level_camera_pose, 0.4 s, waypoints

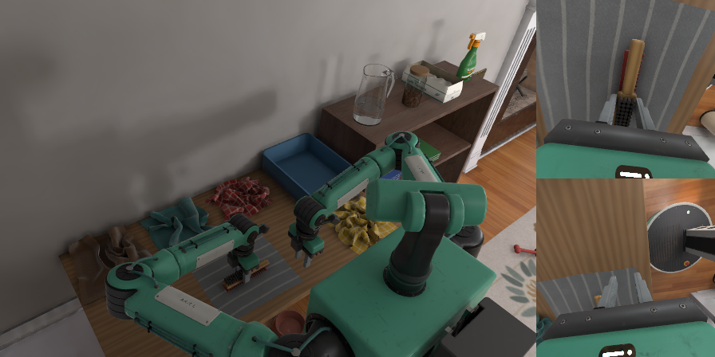R 149 1078 851, -1 100 0, 59 0 -81, 31. L -36 1131 827, 0 100 0, 58 0 -81, 33. Base. Camera 1158, 3 66 75, 100 -4 0
R537770463499600500559500419031 L491783457500600500558500419033 B500500500

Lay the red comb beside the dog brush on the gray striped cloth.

L491784457500600500558500419028
